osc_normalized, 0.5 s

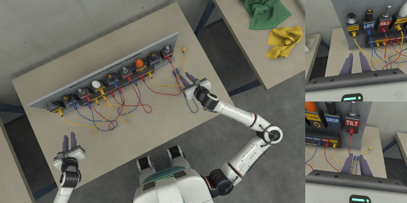R 592 -287 199, 70 9 -71, 12 -99 -1, 26. L 487 381 240, 70 9 -70, 13 -99 0, 26. Base. Camera 398 -32 1284, 11 -4 -99, -34 -94 0

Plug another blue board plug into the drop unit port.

[0.127, -0.114, -0.651, -0.003, 0.006, -0.016, 0.59, 0.000, 0.000, 0.000, 0.000, 0.000, 0.000, 0.59, 0.000, 0.000, 0.000]
